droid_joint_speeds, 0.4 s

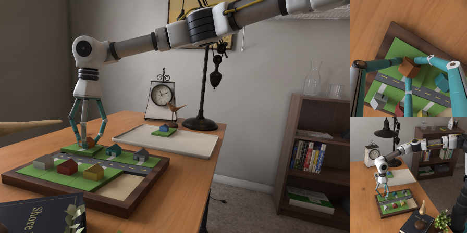R joints 77 37 -94 43 -83 73 12, 686 -312 50, 0 10 -100, -99 12 1, 29, tips 0 -20 199, 17 10 199, -19 11 199. Torso joints 391. Base. Camera 312 265 297, 15 -96 -22, -98 -17 7

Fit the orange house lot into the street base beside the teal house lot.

[0.05, -0.08, -0.10, 0.00, -0.13, 0.02, 0.14, 0.92, 0.000, 0.000, 0.000, 0.000, 0.000, 0.000, 0.000, 0.000, 0.000, 0.000, 0.000, 0.000, 0.000]
